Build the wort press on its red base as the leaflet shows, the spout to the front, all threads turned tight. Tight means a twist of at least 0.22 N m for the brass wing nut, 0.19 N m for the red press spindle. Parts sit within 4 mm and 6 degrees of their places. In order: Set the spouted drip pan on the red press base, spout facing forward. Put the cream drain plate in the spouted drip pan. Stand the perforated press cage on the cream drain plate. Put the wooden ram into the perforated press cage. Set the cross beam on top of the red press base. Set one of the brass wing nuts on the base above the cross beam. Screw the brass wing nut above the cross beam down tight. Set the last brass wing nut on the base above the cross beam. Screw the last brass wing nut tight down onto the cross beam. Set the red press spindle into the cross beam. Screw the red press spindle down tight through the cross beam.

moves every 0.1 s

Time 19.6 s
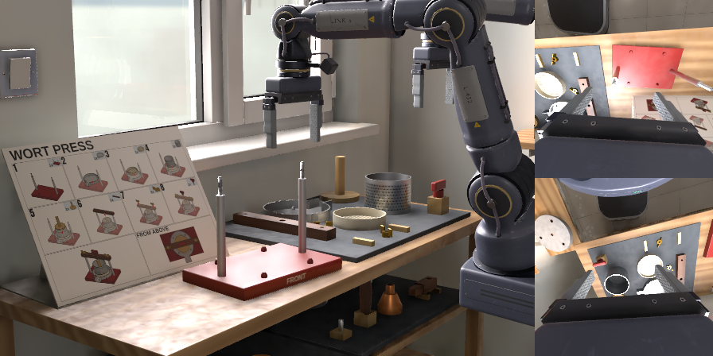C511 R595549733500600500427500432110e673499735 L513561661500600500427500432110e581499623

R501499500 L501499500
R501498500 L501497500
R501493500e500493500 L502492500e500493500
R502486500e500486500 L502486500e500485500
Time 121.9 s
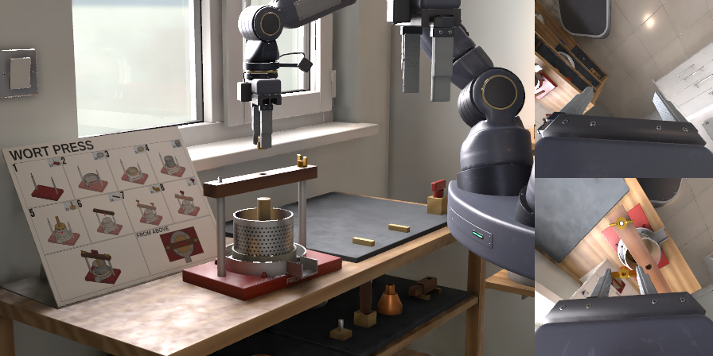C511 R496560658501600500533500406044e562476695 L547524509500600500512500401110e619462542

R480490463500468501500
R480490463499468501500
R480491463499468500500
R481493464500469500500e475522478
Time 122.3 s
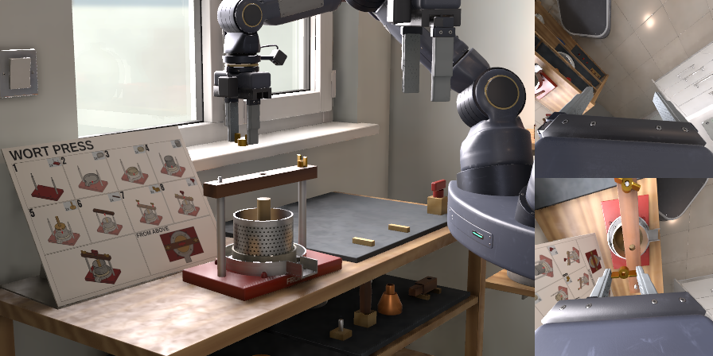C511 R487557642500600500573500431044e552482687 L548524509500600500512500401110e619462542

R480495462500468501500
R481500465500469501500
R484508471500474501500
R488516477500480500500
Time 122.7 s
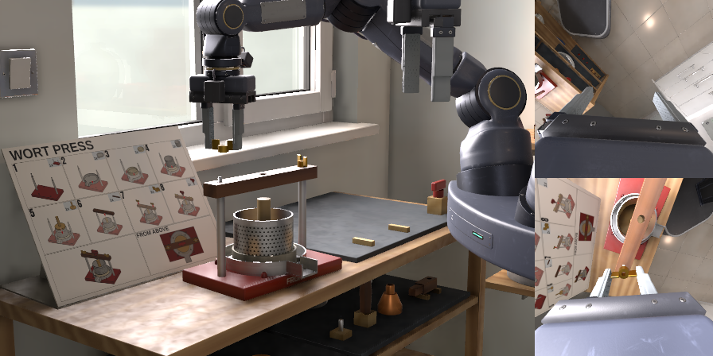C511 R479558628500600500594500466044e542492676 L547524508500600500512500401110e619462542

R494517488500489500500
R499514497
R501507502
R501502502499500501500
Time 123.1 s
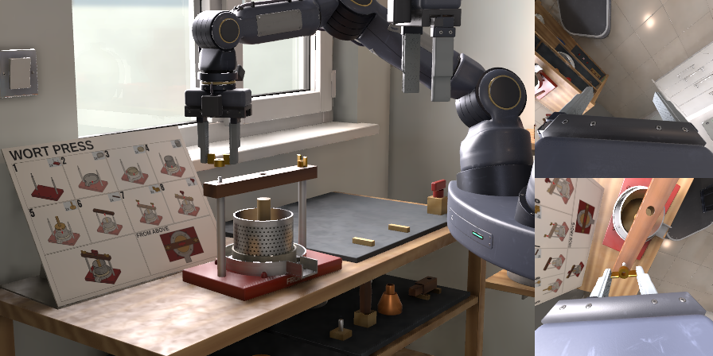C511 R478564626500600500596500473044e540496673 L548524509500600500512500401110e619462542

hold
R501499501500500500500
hold
hold
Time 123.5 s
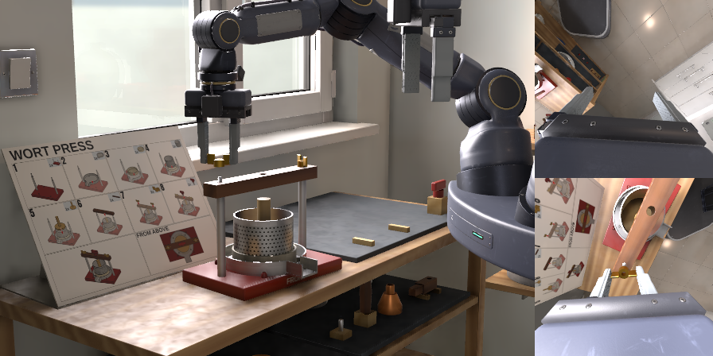C511 R478564626500600500596500473044e540496673 L547524509500600500512500401110e619462542

hold
R501501501
R501503500
R501505500
R502505501
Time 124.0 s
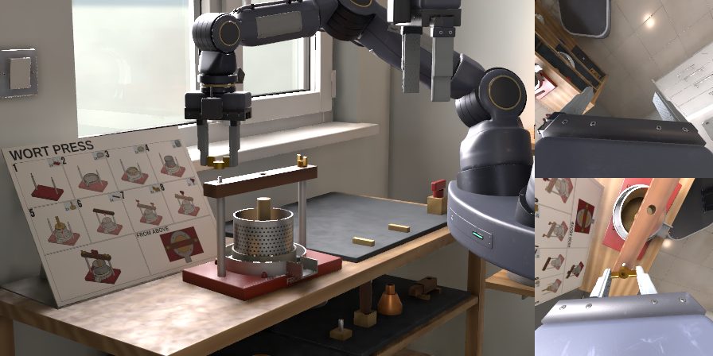C511 R478565625500600500596500473044e540496673 L547524509500600500512500401110e619462542

R502505501
R501504501
R501505501
R501505501
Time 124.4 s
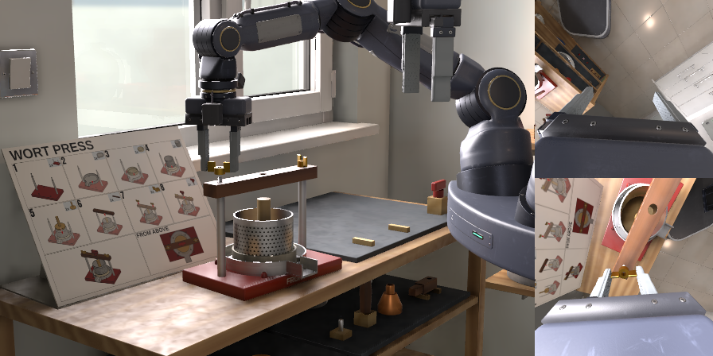C511 R478567626500600500596500473044e539497673 L547524509500600500512500401110e619462542

R501504500
R501504500
R501499501
hold
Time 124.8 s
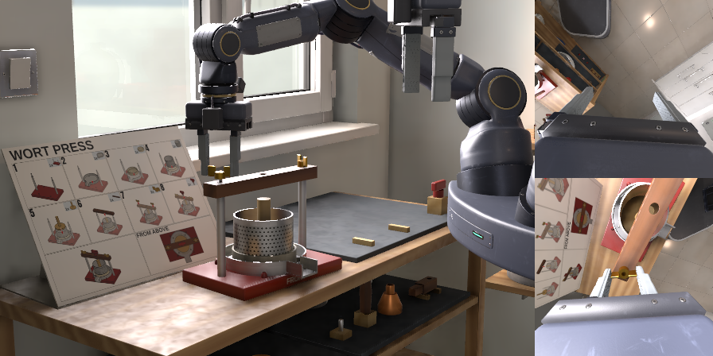C511 R478569626500600501596500473044e539498673 L548524509500600500512500401110e619462542

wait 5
R501500501
hold
hold
R501500500
hold
R501500499
R502500500
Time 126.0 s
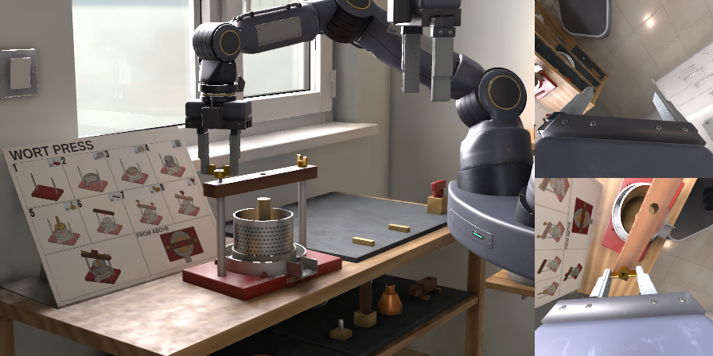C511 R478568626500600500596500473044e539497673 L548524509500600500512500401110e619462542

hold
hold
R502499501
hold
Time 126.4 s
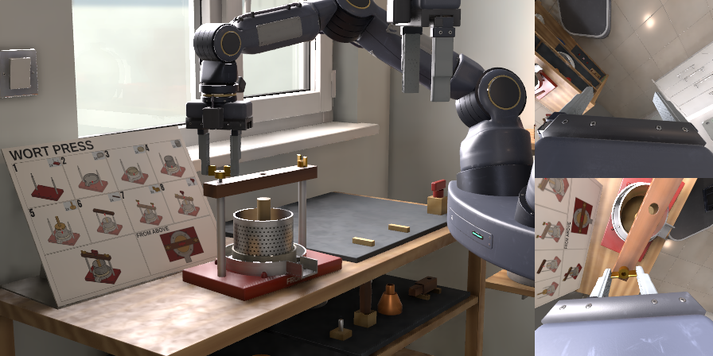C511 R478569626500600500596500473044e539497674 L547524509500600500512500401110e619462542

R501499502
hold
R500500501
R500500500
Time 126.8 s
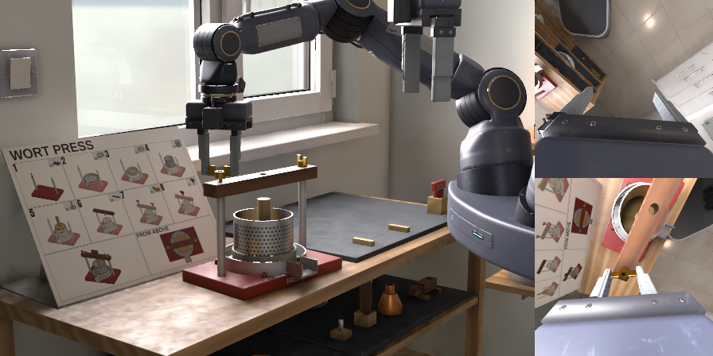C511 R478569626500600500596500473044e539497674 L548524509500600500512500401110e619462542

hold
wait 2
R501500500
R501502500
R501503500
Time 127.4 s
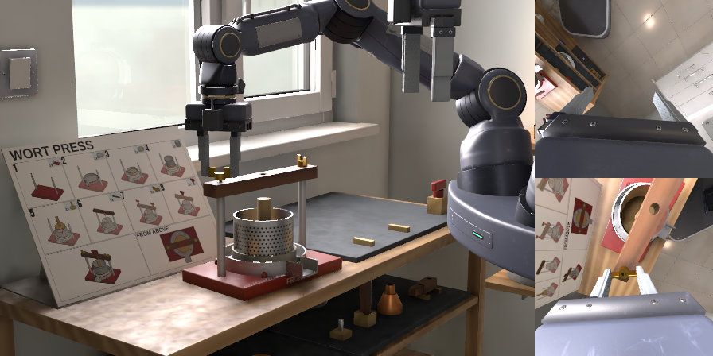C511 R478569626500600501596500473044e539498673 L548524509500600500512500401110e619462542

R501502500
R501499500
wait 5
R501499500499523500500
R501499500499546500500
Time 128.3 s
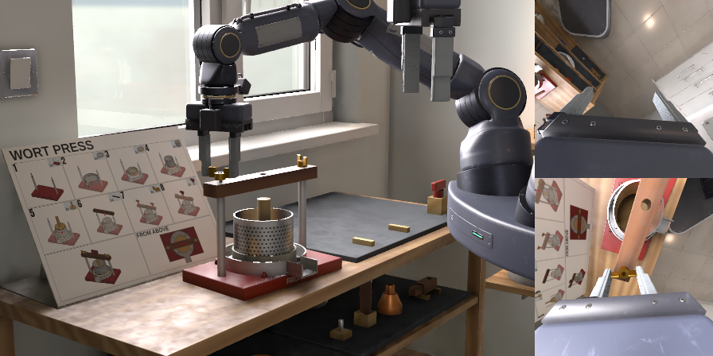C511 R478570626500600500587500451044e539497673 L547524509500600500512500401110e619462542

R501499500500556500500
R501499500500556500500
R501499500500558501500
R501499500500552500511
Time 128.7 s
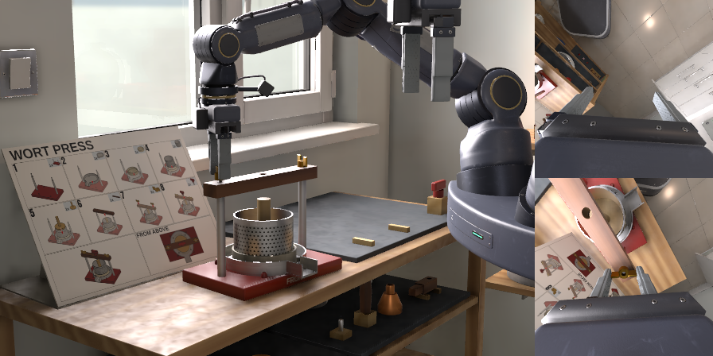C511 R478570626500600500534500406044e541494669 L547524509500600500512500401110e619462542

R501499500500534500500
R501499500500512501500
hold
hold
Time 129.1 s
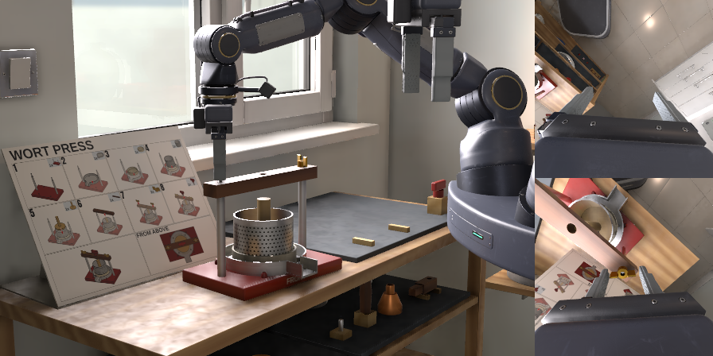C511 R478569625500600500504500400055e542493668 L548524508500600500512500401110e619462542

hold
R500499502
R493495501
R487491502
R486492509
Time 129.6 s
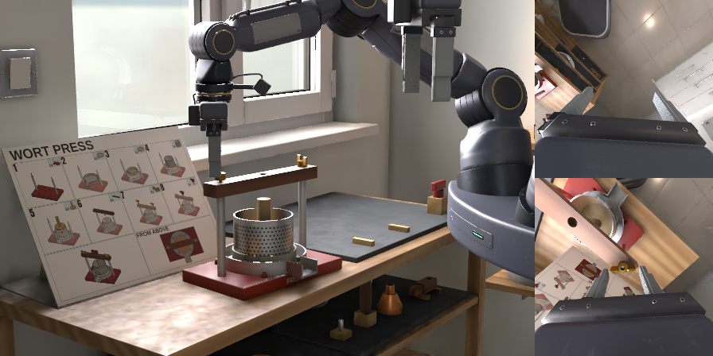C511 R475568625500600500504500400055e541495667 L548524509500600500512500401110e619462542

R489497517
R494499520
R498500519
R503499518e501497515
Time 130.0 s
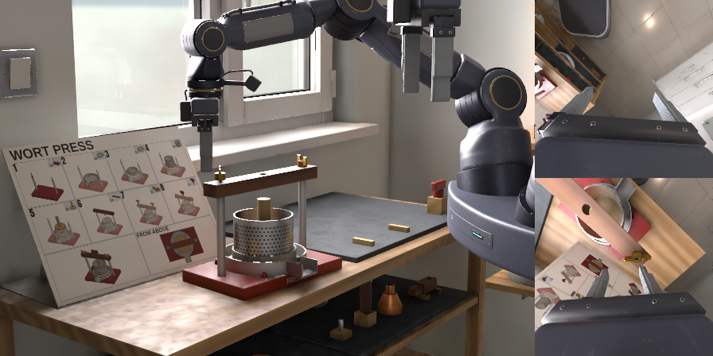C511 R472567633500600500504500400055e540496670 L547524509500600500512500401110e619462542

R508499516
R514499513
R519499510
R522499504
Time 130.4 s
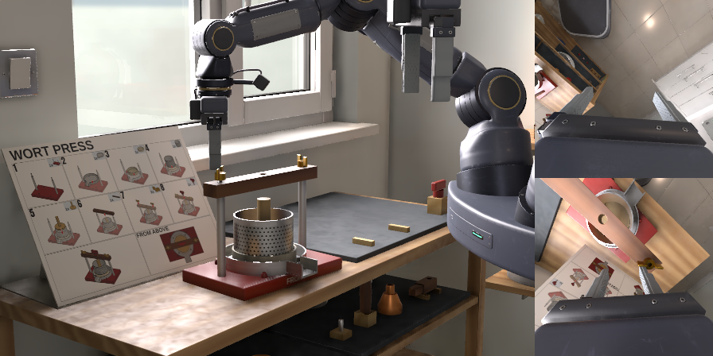C511 R476567638499600500504500400055e543491676 L547524509500600500512500401110e619462542

R523500498
R519499491
R512499487
R503500484
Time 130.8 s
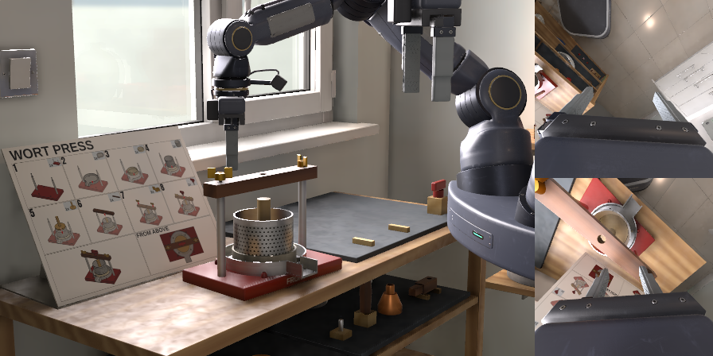C511 R483567635499600500504500400054e547487677 L548524509500600500512500401110e619462542

R497500483
R489500486
R483500491
R479500497
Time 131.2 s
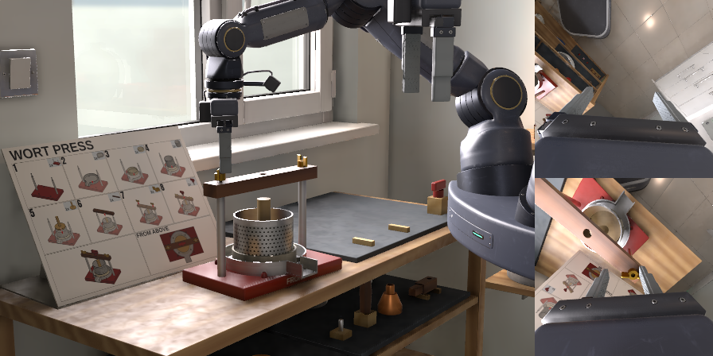C511 R480567630500600500504500400054e543491672 L548524509500600500512500401110e619462542

R479500504
R483500511
R490499515
R499499517
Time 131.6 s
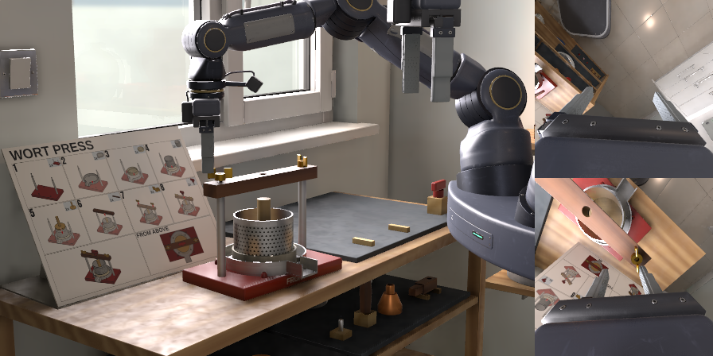C511 R472567632500600500504500400056e540496670 L547524508500600500512500401110e619462542

R506499518
R513499516
R519499511
R522499504
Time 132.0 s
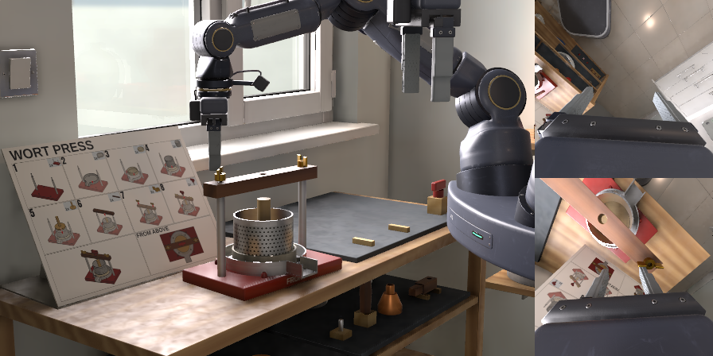C511 R476567638499600500504500400055e543491676 L547524509500600500512500401110e619462542

R523500498
R520500491
R513499486
R504499484
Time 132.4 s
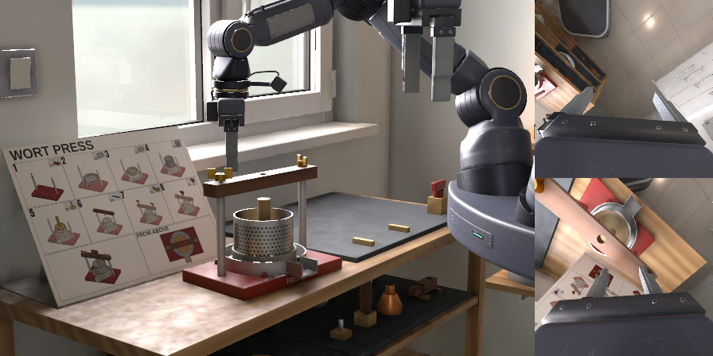C511 R483568635499600500504500400054e547487676 L548524509500600500512500401110e619462542

R497499483
R489500486
R483500490
R480500497
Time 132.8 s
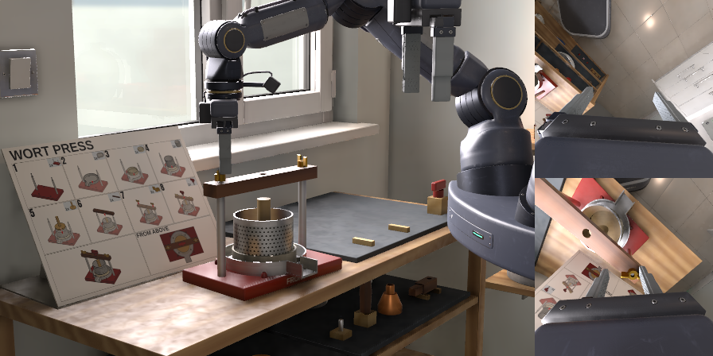C511 R479568629500600500504500400055e543491671 L548524509500600500512500401110e619462542

R479500504
R483500511
R489499516
R498499518
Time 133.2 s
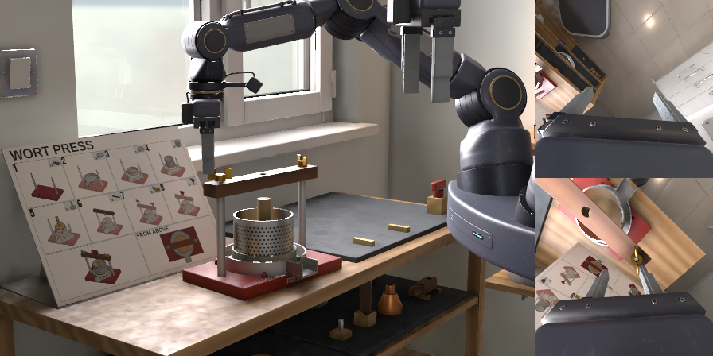C511 R472568632500600500504500400056e540496670 L547524508500600500512500401110e619462542

R506499518
R514500516e507489517
R519500511e509488517
R522499504
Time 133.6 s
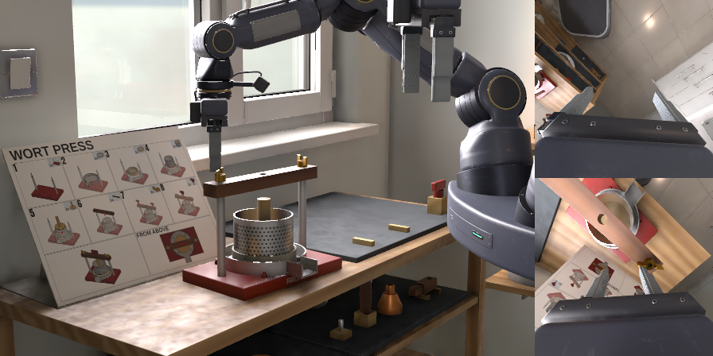C511 R475568637499600500504500400055e543491676 L547524508500600500512500401110e619462542

R523499498
R519499491
R512499486
R504500484
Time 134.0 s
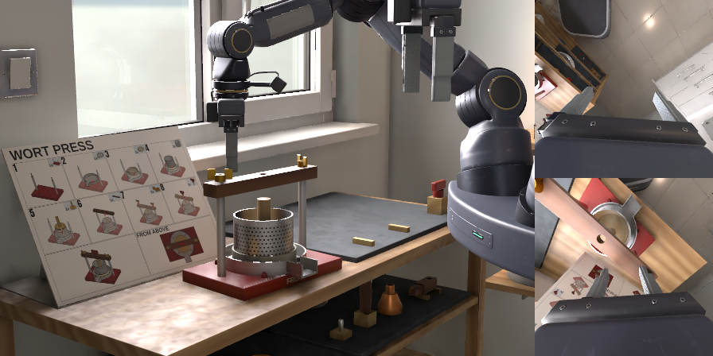C511 R483568635499600500504500400054e546487677 L548524509500600500512500401110e619462542

R497500483
R489500486
R483500490
R480500497
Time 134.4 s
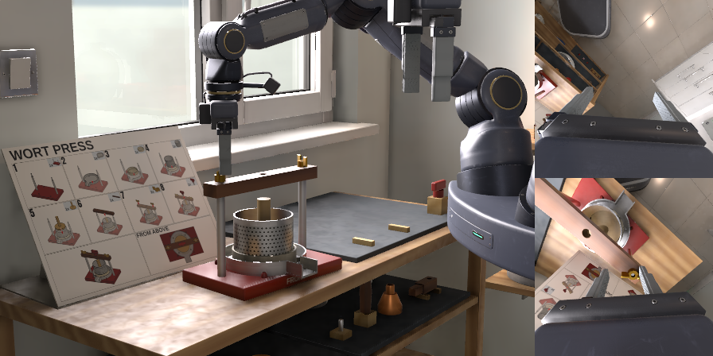C511 R479568629500600500504500400055e543492672 L548524509500600500512500401110e619462542

R479499504
R483499511
R490500515
R499500517
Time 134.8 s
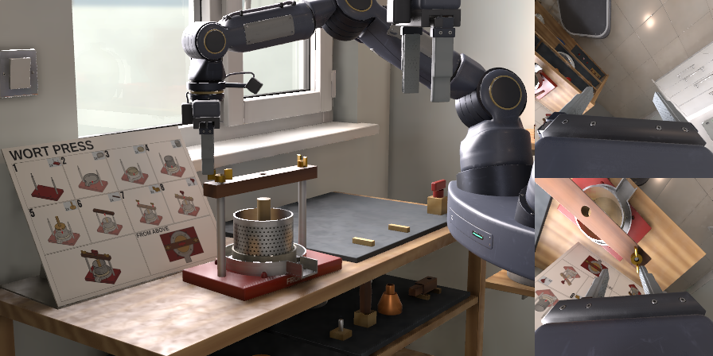C511 R472568632500600500504500400056e540496670 L547524508500600500512500401110e619462542

R506499518
R514499516
R519499511
R522500505
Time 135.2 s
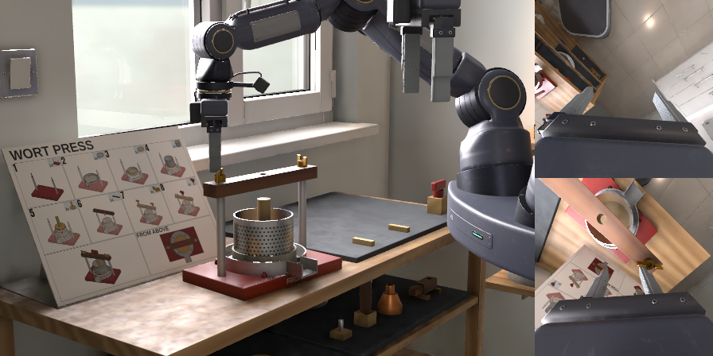C511 R476568638499600500504500400055e543491676 L547524508500600500512500401110e619462542

R523500498
R520499491
R513499486
R504499484
